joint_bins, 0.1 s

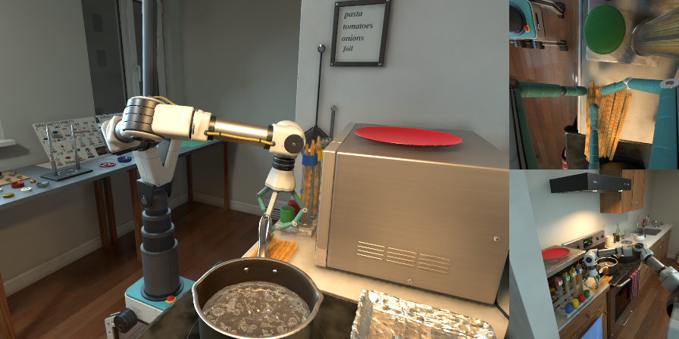R joints 117 34 -120 69 -68 87 -125, 638 -212 936, -9 -5 -99, 89 -44 -5, 29, tips 0 -20 168, 19 10 168, -19 11 168. Torso joints 278. Base. Camera 949 -994 1384, -41 86 -29, 90 44 2

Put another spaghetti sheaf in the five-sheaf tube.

126 127 129 125 126 126 120 39 128 129 127 127 128 127 129 127 127 128 128 128 128
